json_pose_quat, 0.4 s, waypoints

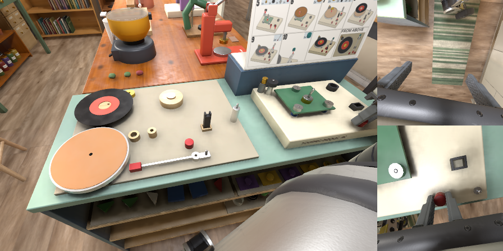R 131 -609 60, 16 -7 -98, -35 -94 0, 23. L 290 351 210, 0 0 -100, -87 50 0, 110. Base. Head -32 48. Camera 107 -41 391, 57 -36 -74, -53 -85 0
{"right": {"position": [0.131, -0.609, 0.060], "rotation": [0.018, 0.980, -0.179, 0.086], "gripper": 0.023}, "left": {"position": [0.290, 0.351, 0.210], "rotation": [0.001, -0.500, 0.866, -0.001], "gripper": 0.110}, "base": [0.000, 0.000, 0.000], "head": [-0.558, 0.836]}

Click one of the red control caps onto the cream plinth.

{"right": {"position": [0.132, -0.608, 0.064], "rotation": [0.016, 0.980, -0.179, 0.084], "gripper": 0.000}, "left": {"position": [0.290, 0.350, 0.211], "rotation": [0.001, -0.500, 0.866, 0.000]}, "head": [-0.555, 0.836]}
